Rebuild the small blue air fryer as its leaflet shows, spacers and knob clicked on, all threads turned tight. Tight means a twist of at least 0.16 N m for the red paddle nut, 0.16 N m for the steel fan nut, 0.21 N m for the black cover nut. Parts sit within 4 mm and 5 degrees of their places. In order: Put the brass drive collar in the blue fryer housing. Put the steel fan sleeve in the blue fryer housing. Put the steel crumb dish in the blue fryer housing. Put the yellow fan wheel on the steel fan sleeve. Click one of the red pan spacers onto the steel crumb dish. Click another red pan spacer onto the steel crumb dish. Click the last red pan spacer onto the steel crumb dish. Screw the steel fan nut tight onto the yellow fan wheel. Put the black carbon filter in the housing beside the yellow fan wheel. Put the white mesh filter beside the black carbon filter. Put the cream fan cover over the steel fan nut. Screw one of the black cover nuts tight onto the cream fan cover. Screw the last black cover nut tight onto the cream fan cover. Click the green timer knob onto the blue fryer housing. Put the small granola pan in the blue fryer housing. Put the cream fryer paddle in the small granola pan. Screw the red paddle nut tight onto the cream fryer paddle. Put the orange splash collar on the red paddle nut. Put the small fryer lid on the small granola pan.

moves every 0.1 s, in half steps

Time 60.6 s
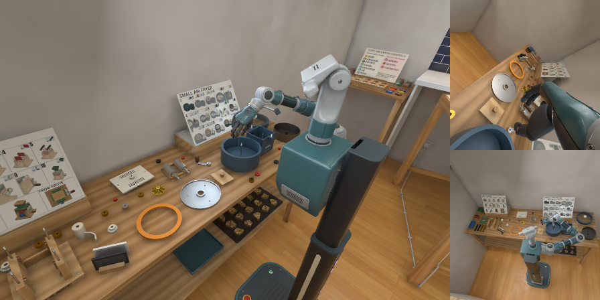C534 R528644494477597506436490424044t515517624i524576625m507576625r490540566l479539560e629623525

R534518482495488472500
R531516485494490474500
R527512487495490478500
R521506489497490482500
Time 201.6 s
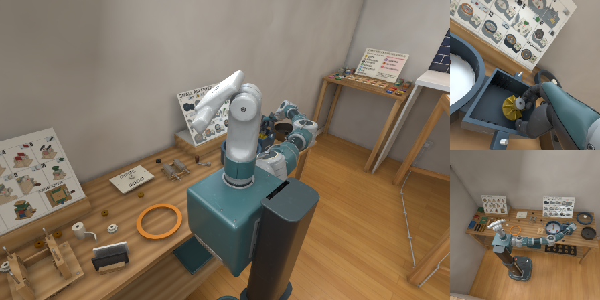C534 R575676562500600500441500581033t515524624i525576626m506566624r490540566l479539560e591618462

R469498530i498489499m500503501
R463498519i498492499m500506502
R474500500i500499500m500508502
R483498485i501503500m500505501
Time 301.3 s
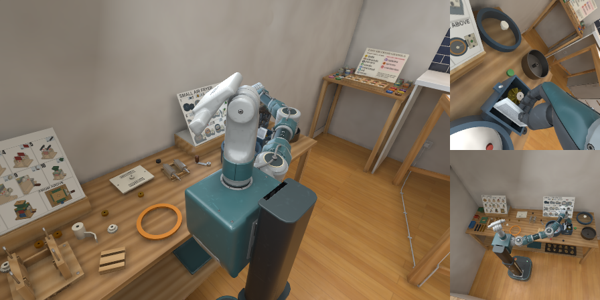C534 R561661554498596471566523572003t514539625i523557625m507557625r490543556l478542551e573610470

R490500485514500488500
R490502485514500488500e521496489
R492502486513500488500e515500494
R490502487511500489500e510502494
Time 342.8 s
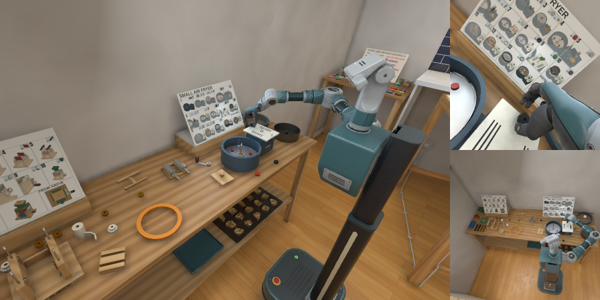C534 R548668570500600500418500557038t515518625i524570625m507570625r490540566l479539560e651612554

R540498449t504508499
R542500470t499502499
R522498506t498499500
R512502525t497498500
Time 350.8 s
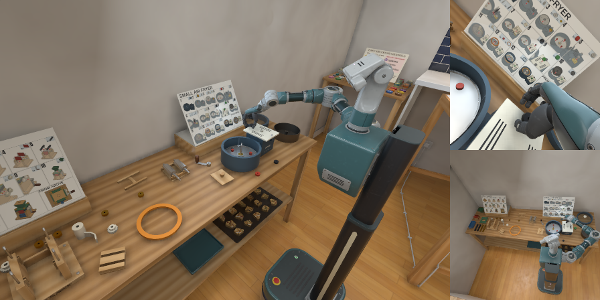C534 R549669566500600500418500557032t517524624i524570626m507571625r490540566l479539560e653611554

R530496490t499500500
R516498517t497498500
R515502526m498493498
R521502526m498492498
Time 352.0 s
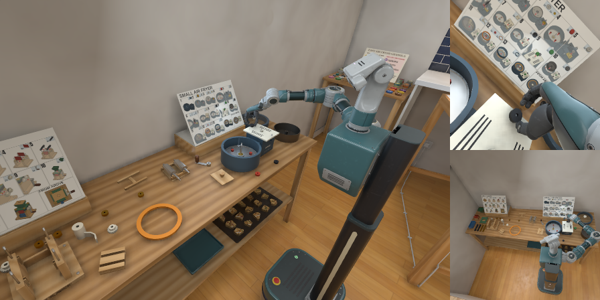C534 R551669575501600500418500557033t512521624i523567624m506570625r490540566l479539560e654611554

R491496473i501504501
R482498473t505503501
R476498477t506504500
R487498484t507507500
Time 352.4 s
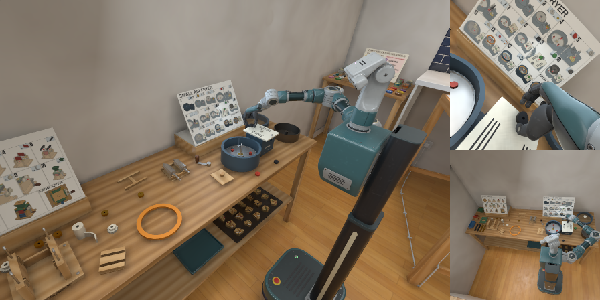C534 R548668571500600500418500557040t512516625i524571625m506571626r490540566l479539560e651611554

R514500488t506509499
R532500494t503508499
R529498503t500503500
R514498507t498499500
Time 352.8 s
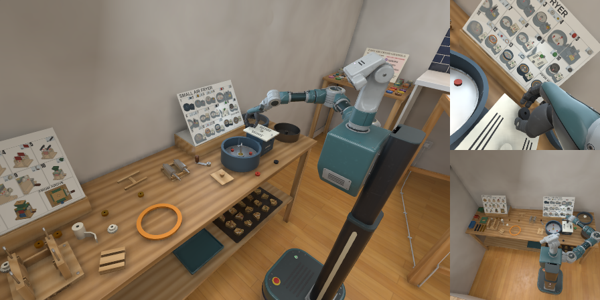C534 R552668570500600501418500557030t518526624i524571625m506571626r490540566l479539560e655612554

Rt497497500
hold
hold
hold
Rt500505500i500495500m500495500
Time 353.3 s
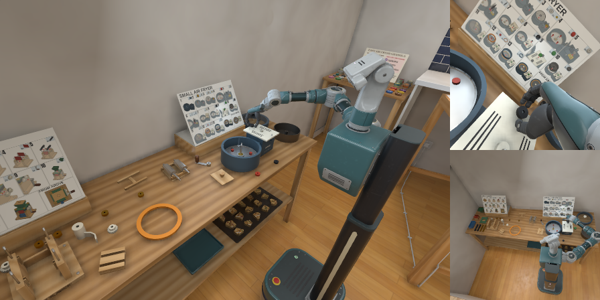C534 R552668571500600500418500557033t515523624i524571625m506571626r490540566l479539560e656612554

R500500496
Ri500495500m500494500
R500500496500504500500t500504500i500495500m500494500
R501500497500522500500i500495500m500494500
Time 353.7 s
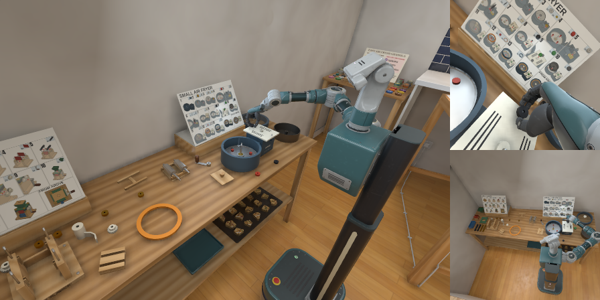C534 R552669570500600500418500558023t515527624i524565626m506565626r490540566l479539560e656612554

R501500497500542500500t499500500i500499500m500498499
R500500496500552500500t501510497i499495498m500494497r500501499l500500499e471490499
R500500496500554500500t502520494i498491497m499490495r500500497l501500497
R501498497500556500500t503527490i498487495m499485493
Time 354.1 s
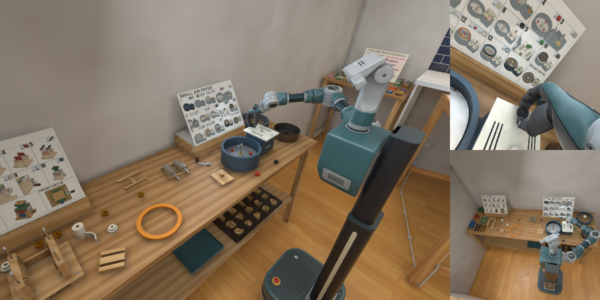C534 R552669570500600500442500581020t515529624i524563625m507565626r490540565l479539559e650610554

R501498497500556500500t503525491r500500497
R501498497500554500500t502518494i498490497m500488495r500500497l501500498
R503498497500554500500t502517495i498491498r500500497l500500498
R503498497500556500500m499488496r500500497l500500498
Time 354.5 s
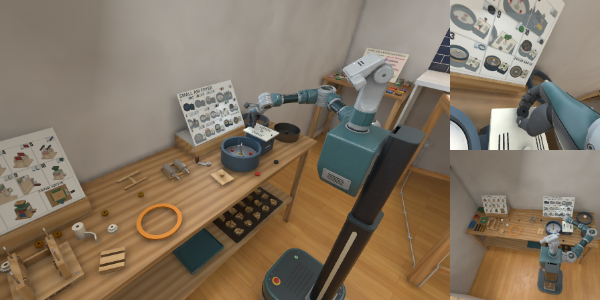C534 R552669571499600500478500598019t515530624i524563625m507565625r490540561l479539556e641611553

R502498495499556498500t502519494i498490497r500500497l500500498e448496489
R502498495499554498500t502522492i498489496m499487495l500501498
R502500495499554498500t503524491i498487496m499485494r500501497l500501498
R503500497500556500500t503526490i498487495m500485493l500501498
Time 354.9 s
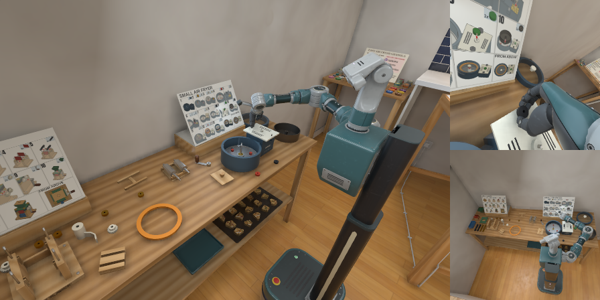C534 R552669571500600501518499598019t515530624i524563625m506564626r490540558l479540553e631611550

R503500497498556501500
R503500497498556501500r499501499l500501499
R502500495497554499500e451494479
R502500495499554498500t507526490m499486494r499502499l500501499e449478475
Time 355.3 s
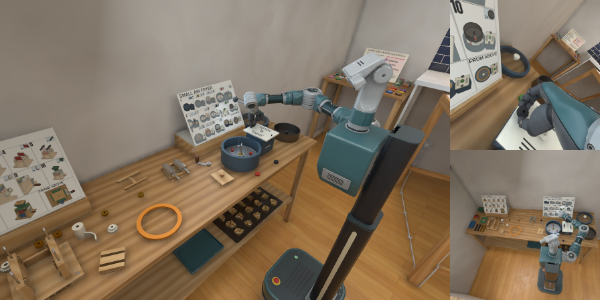C534 R552669571499600500555500584018t512530624i525562625m507564625r490541557l478541551e621612547

R504500494499556498500e450474473
R504500494498556501500e448484474
R504498494498554501500e455488473
R504498494498542501500t509525491i496487496e461492477
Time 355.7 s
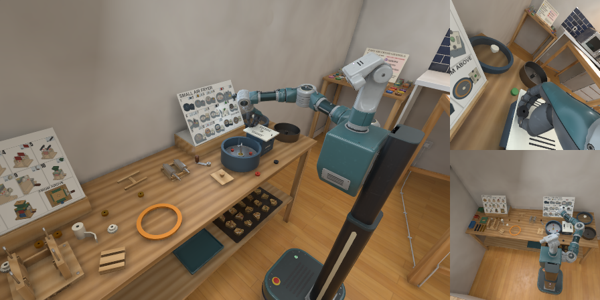C534 R552669571500600501583500556017t512531624i526562625m506563625r490543556l478542551e612607542

R504500494500528500500
R504498494500520500500e480500487
R504500494497518499500t510526490i496487495
R504500494497518499500e479500485
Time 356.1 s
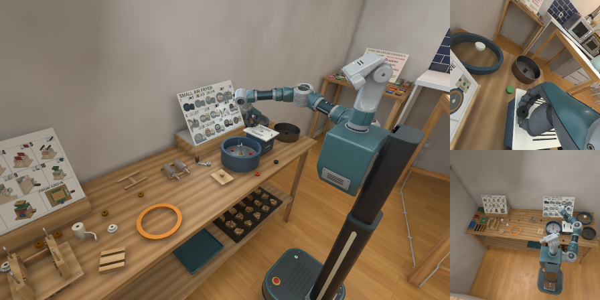C534 R552669571500600501591499541018t513530624i525562625m506563625r490543556l478542551e608606539

R504500494498518501500
R504500494498512501500
R504500494498506501500
Rt511527489
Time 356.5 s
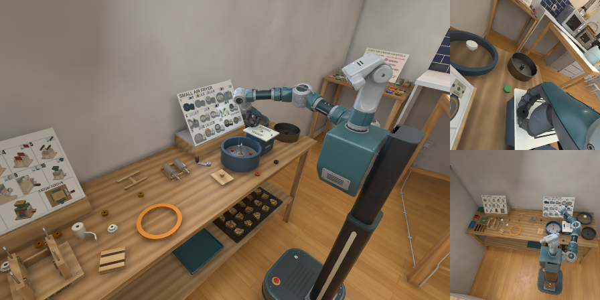C534 R552669571500600501594500534018t513530624i525561625m506563625r490543556l478542551e606606538

hold
hold
R502498495500500500500
hold
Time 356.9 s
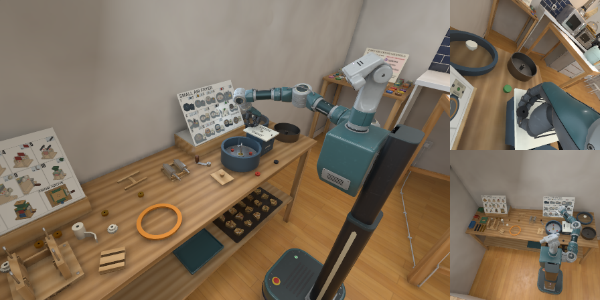C534 R552669571500600501594500534018t514530624i525562625m506563625r490543556l478542551e606606538

hold
Rt512527489i496486495
Rt507517495i497492497m500492497
Rt501503500i499499500m500499500
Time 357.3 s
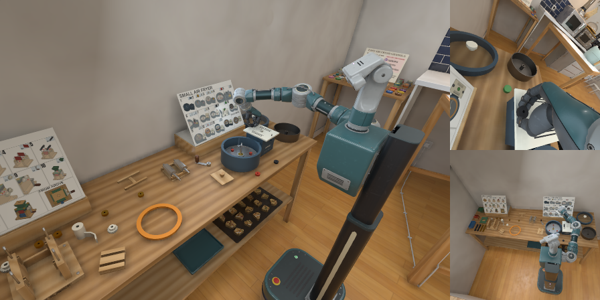C534 R552669571500600501594499534018t515529624i525562625m506563625r490543556l478542551e606606538

Rt499499500i500501500m500501500
Rt499499500i500501500m500501500
Rt500499499i500502499m500502499
R499500498t500499500i500502500m500503500
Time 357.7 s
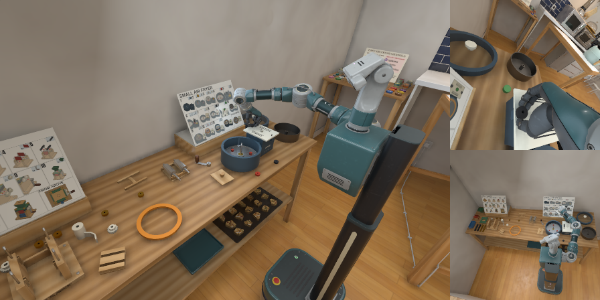C534 R553668571500600501594500533024t514526624i526565625m506565625r490543556l478542551e606606538

Rt500496500i500506500m500506500r500499502l500499502
Rt501496500i499505500r500499504l500499503
Rt501498500m500503500r501497505l501498506
Ri499501500r500499506l501499504
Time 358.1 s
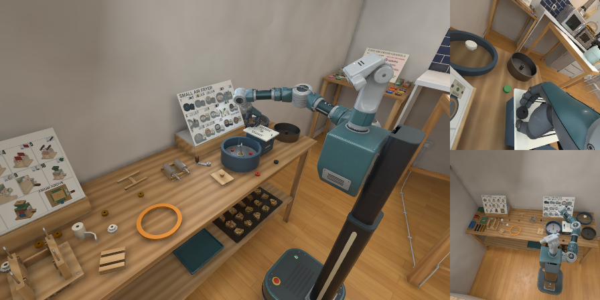C534 R552669571500600501594500534032t514523624i525570625m506570625r490540560l478540555e606606538

R500498496500486500500i499500500
R500500496500448500500r500501503l500500502
R503498497500416500500r500500502
R503498497502402499500r500500502l500500502e567466533
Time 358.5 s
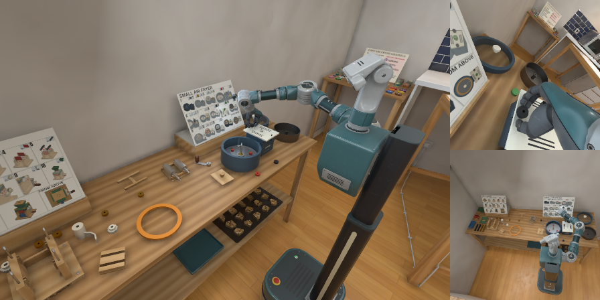C534 R552669571500600500572500569032t515523624i524570625m506570625r490540564l478540558e613603542

R501498497502400499500r500500502
R498498496501400497500
R500498496502400499500r500500501l501499501e578482527
R500498496500400500500
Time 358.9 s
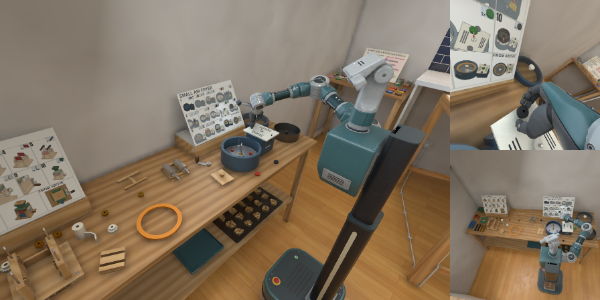C534 R552669570501600501507499600032t515523624i524570625m506570625r490540566l479539559e629598548

R501496497500400500500
R502498499500400500500e587504519
R501498497502400499500
R499498498500402500500
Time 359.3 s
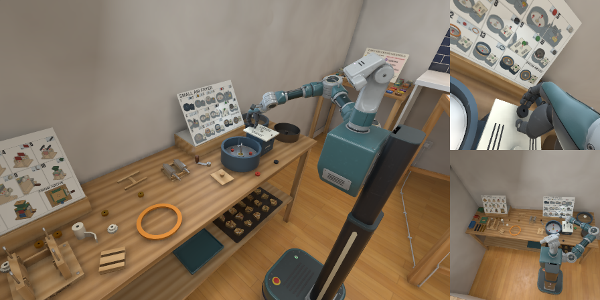C534 R553669570502600501439500579032t515523624i524570625m506570625r490540566l479539559e646598552

R499496498501416502500e552514507
R499496503501452502500
R499498498501484502500
hold
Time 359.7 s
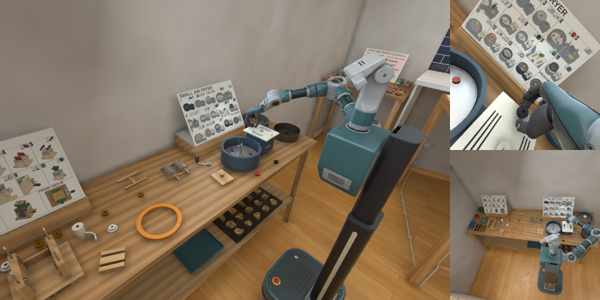C534 R552669570500600502418500557032t515523624i524570625m506570625r490540566l479539559e653599552

hold
hold
hold
R499498498
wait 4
R501500497t500501500m500499500
Rt500505500i500496500m500495500
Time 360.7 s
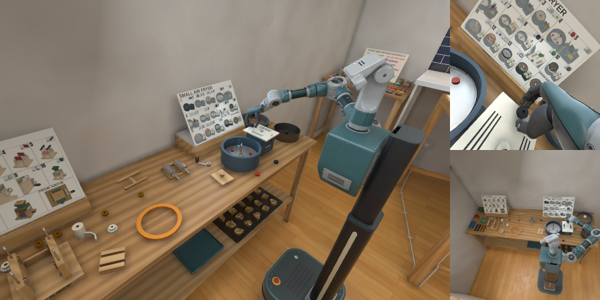C534 R552669570500600501418499557031t515523624i524570625m506570625r490540566l479539559e653599552

hold
R499498498t500505500i500496500m500495500
Rt500504500i500496500m500495500
R499498498500504500500t500499500i500496500m500495500
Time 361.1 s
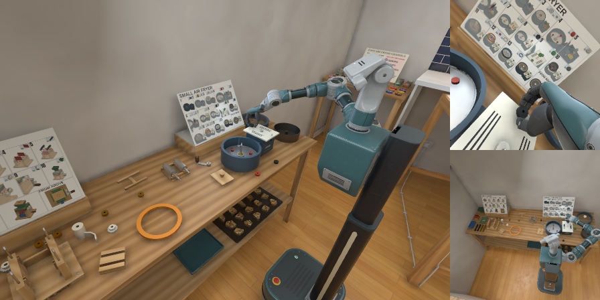C534 R552669571500600501418499557023t515528625i524565625m506564626r490540566l479539559e653599552

R501498497500522500500i500496500m500500499
R501500497500542500500t501511497i499497499m500496498r500500499l500500499
R500500496500552500500t502522494i498493498m499491496r500500497l500500498
R500500496501554502500t503523493i498493497l501500497e464492495
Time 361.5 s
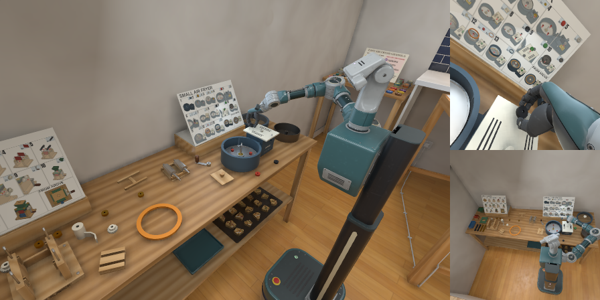C534 R552669571500600501435499576021t513528624i524564625m506564625r490540565l479539559e650599552

R500498496501556502500t505520494r500500497
R501498497500556500500t507522493i499491497m500488495r500500497l501501497
R499498498500556500500t508524492i498489496m500486494r500500497
R501498497500556500500t509526490i497488496m500485493r500500497l500500498e451496490
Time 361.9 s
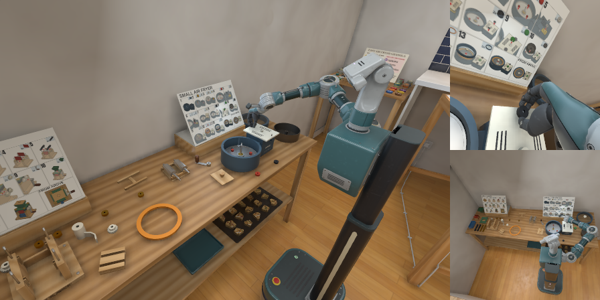C534 R552669570500600501469499595018t510531624i525563625m506564625r490540561l479540555e641598551

R502498499500556500500r500500497l500500498
R502498499500554500500t512526491l500500498
R498498496501540502500i498487496m500488495r500501497l500501498
R498498496500526500500
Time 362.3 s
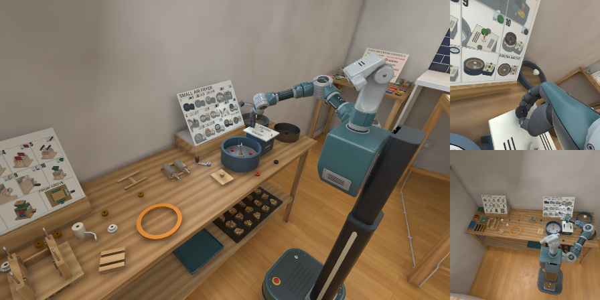C534 R553669571500600502505498600016t509531623i524563625m506561624r490540558l479540553e632598549

R498500496500520500500t513526490l500501499
R496500495500518500500e480498493
R496500495500518500500t515526490r499501499l500501499
R496498495498520501500
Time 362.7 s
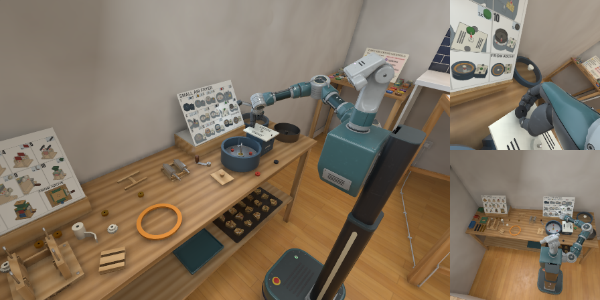C534 R553669571500600502519498598015t509532623i525563625m507560624r490541557l478541552e629597548

R495500498499534503500
R495500498501544502500t516525490i497486495m499490496r500502499
R494498496501538502500
R491498499498526501500t517525490i497485495m499496498
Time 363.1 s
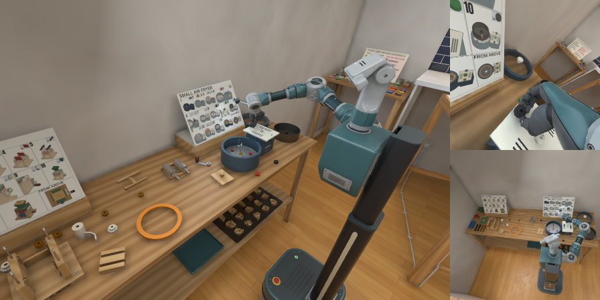C534 R554669570500600502543498590011t509534623i524563625m506556623r490543556l478542551e623600546

R491498499498520501500
R491498499501518502500
R493498499501518502500t518522491i497484494e482502492
R494498500501520502500i497483493m500499500
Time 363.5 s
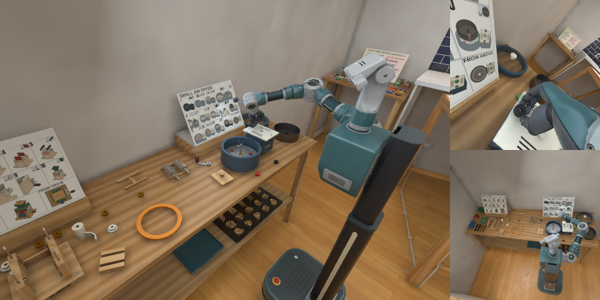C534 R553669570501600502555498583008t510536622i524564625m506553621r490543556l478542551e619601544

R494498500499534503500
R492498501499544503500i497482493m500501501
R492498501501538502500t508523491i498485496m500494498
R493496503501526502500
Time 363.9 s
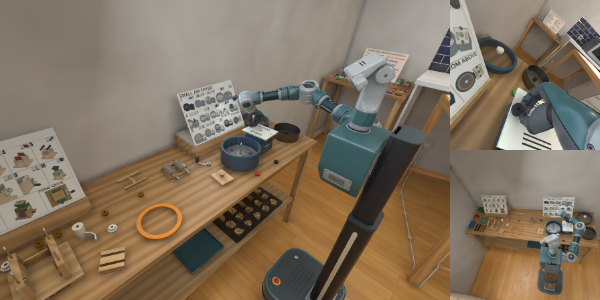C534 R553669570501600502575498566002t513540622i522561624m506553622r490543556l478542551e613603542

R497496503501520502500
R496498502501518502500t506518493i498487496m500494498
R496498500501518502500e483502490
R496498500499520503500i498487496
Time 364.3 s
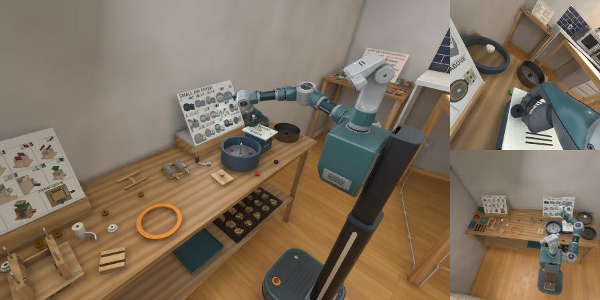C534 R553669570501600502584498555000t511543621i523559625m506552623r490543556l478542551e611604540

R496498502499532503500t507519492m499492496
R496500502499542503500i499486495
R496500502501530502500m499491496
R496500502501512502500
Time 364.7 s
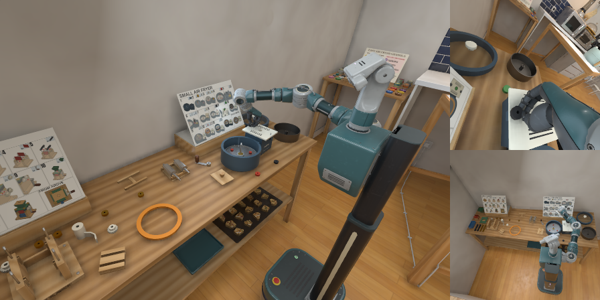C534 R553669570501600502594499533000t511544621i524557625m506553623r490543556l478542551e606607538

Rt507518492
hold
hold
R499500498500500500500
Rm499490495
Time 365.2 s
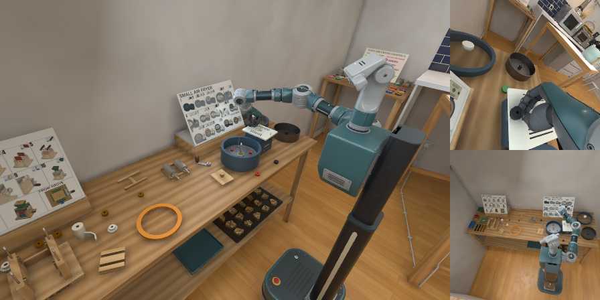C534 R553669570501600502595498532000t512545621i524556625m506553623r490543556l478542551e606607538

Ri497488495
Rt506518492
Rt506517492
Rt505511495i498493497m501493496r500499501l500500501
Rt504495501i500503500m501503500r500499502
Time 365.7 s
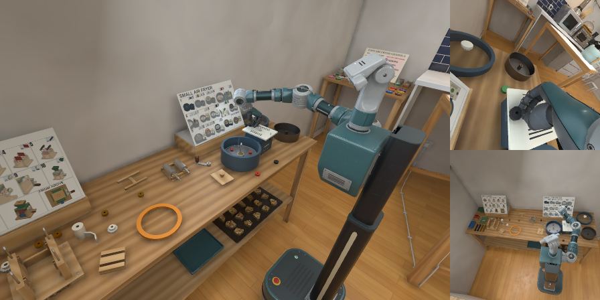C534 R553669570501600502595498531000t512547621i523554624m504553624r490543556l478542551e606607538

Rt503480503i501513501m501514502r500496506l501498504
Rt503476503i501515501m501517502r500498506l501498507
Rt504474504i500513501
Rt506475504i499506500m501506500r500500502
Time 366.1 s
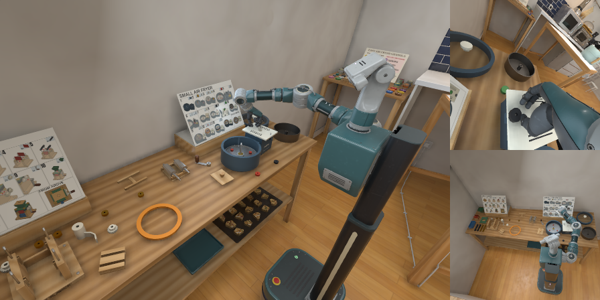C534 R554668570501600502595498532024t510531622i524570625m506570625r490540563l479539558e606607538

Rt508476504r500500502l500500502
R497500497500498500500r500500502
R501496497501468502500t500502500i500499500r500500502e517474510
R501498502500430500500t498507499r500500502
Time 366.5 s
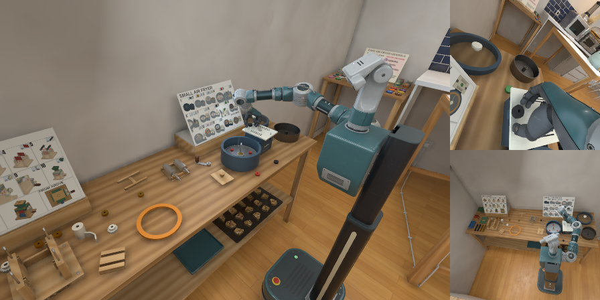C534 R552669570500600502589499546039t517516625i523570625m506570625r490540565l479539559e607605538

R501498502499406498500t497509499e556458527
R499500498499400498500t498502499i500501500
R498498496499398498500t500509499i500497500m500495499r500500499l500500499
R500498496499398498500t500499500i500501500m501500500r500500499l501500500
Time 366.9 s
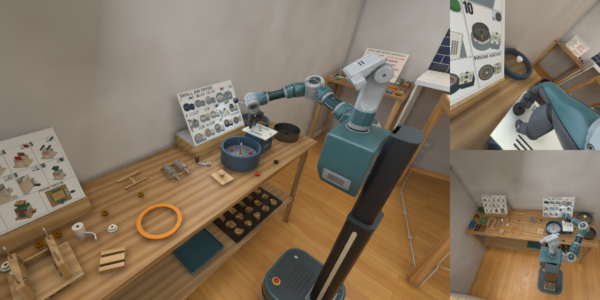C534 R552669571501600501535499594030t515524624i524569625m506568625r490540565l478539559e621597545

R501496497501400497500t500502500i500499500m500499500r500501500
R500498496502400499500t499499501i500501500m500503501r500500501l500500501
R498498496500398500500i500499500e586500521
R498498494499398498500m500501500
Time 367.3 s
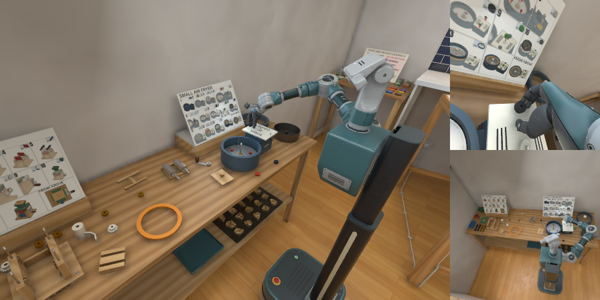C534 R553669571501600501463499593033t515524624i524574626m506570625r490540566l479539560e640596550

R498498494499402498500i500495500
R500498494499406498500i500493500e562516509
R500498494500428500500i500491499
R500498494501462502500i500490498
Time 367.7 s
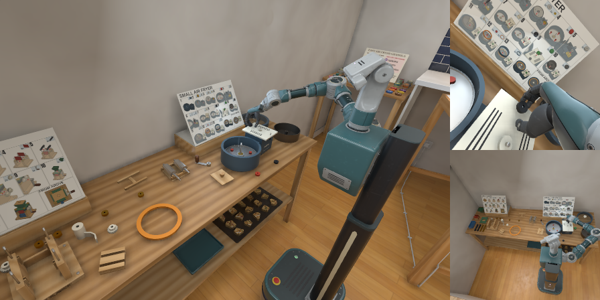C534 R553669572501600502418500558034t515524625i524575626m506571625r490540566l478539560e652598552

Ri499489498
Ri499490498
R501500493497502499500i499490498
Ri499490498m501497500
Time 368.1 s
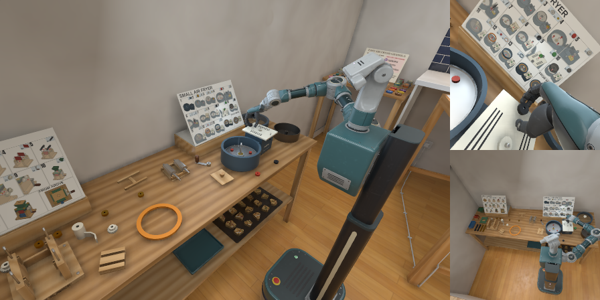C534 R552669571501600502417499556033t515524625i525572626m506572626r490540566l478539560e653599552

Ri499489498
Rt500499500i498490498
R505500491496502500500
R508500488494504500500i498490497m500497499
R503500480494504500500
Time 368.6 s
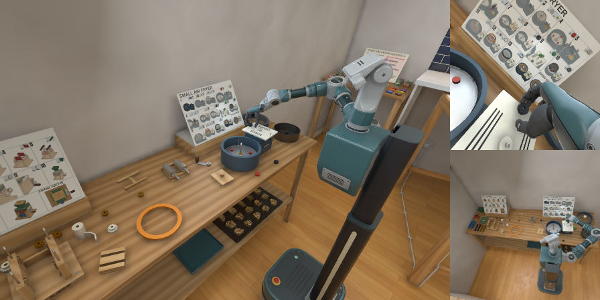C534 R552668571500600501417500556035t515523625i524573626m507573626r490540566l478539560e654599552

R494500468i499488497m500496498
R497502456i499488497m501495498
R511502448i499491498m501492498
R519502473i500503501m500488497e511498500
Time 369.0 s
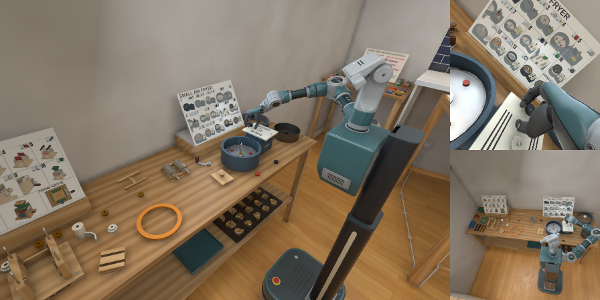C534 R552668564500600499417500556031t515523625i523562623m508576626r490540566l478539560e653599552

R516502508i501508502m499488497e506498500
R511502528i501509502
R515504533m499499500
R521504537m499502501
